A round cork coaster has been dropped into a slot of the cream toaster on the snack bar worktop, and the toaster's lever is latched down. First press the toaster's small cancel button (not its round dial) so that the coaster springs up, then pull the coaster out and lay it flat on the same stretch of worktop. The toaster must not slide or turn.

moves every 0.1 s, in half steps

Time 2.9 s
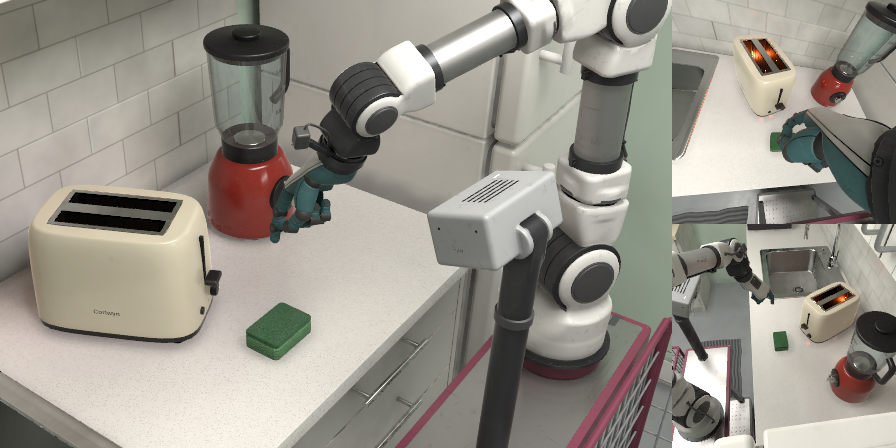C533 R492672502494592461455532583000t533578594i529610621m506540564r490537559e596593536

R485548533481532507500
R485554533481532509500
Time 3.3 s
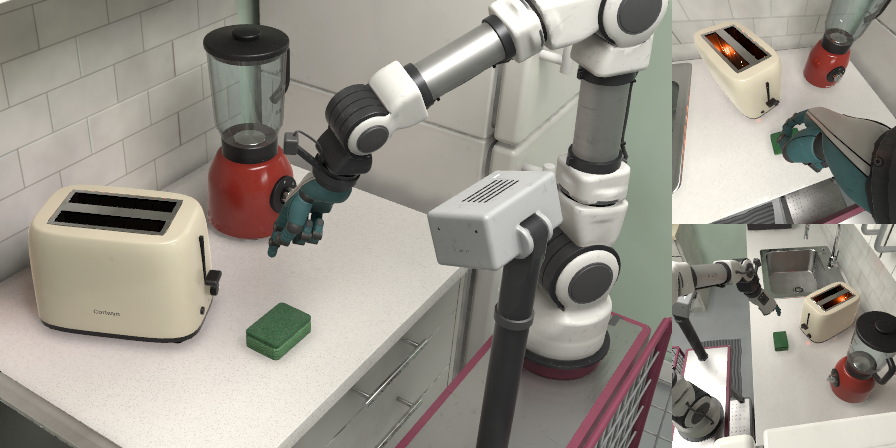C533 R488683509479585451472542586000t533578594i529610621m506540564r490537559e595593536

R483558528482532511500
R481556528481532513500
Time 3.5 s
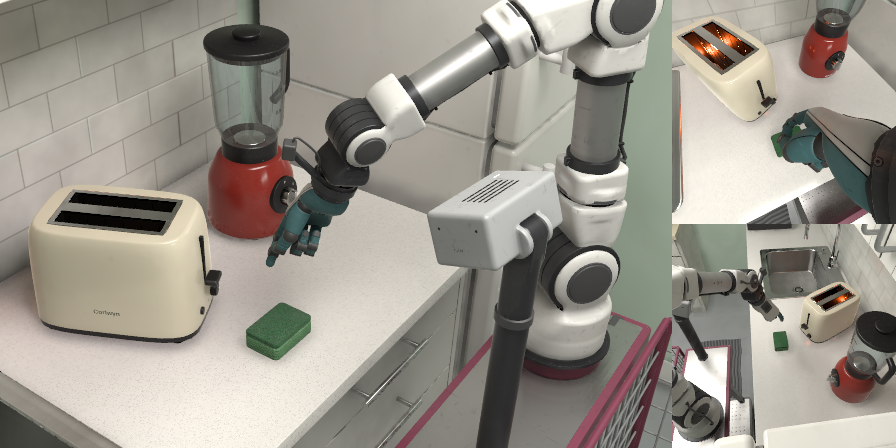C533 R486689512470580448480547586000t533578594i529610621m506540564r490537559e593593536

R478558524481530513500
R475554519481528513500
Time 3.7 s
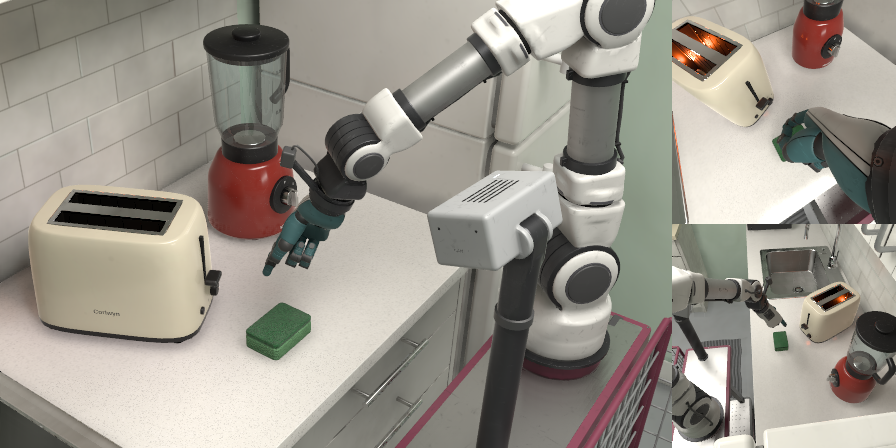C533 R483695515461575447487553584000t533578594i529610621m506540564r490537559e590594536

R472552516481528513500
R469550513479528514500
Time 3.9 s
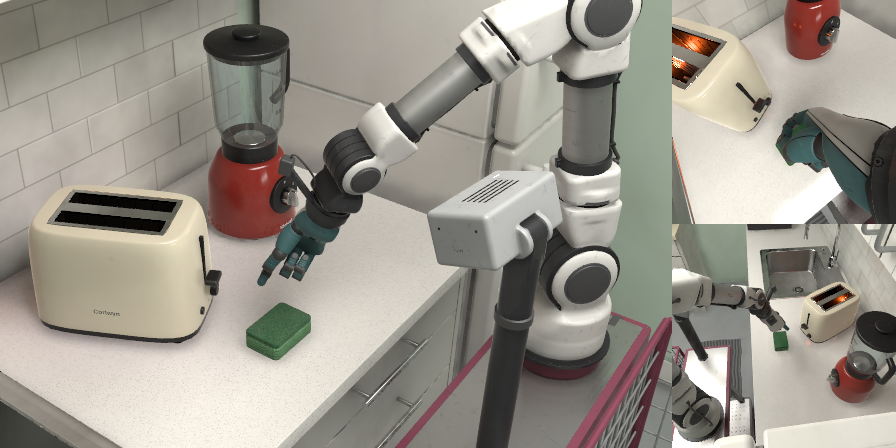C533 R480701517452569446493558581000t533578594i529610621m506540564r490537559e585594535

R463546510478528516500
R461540505478528516500
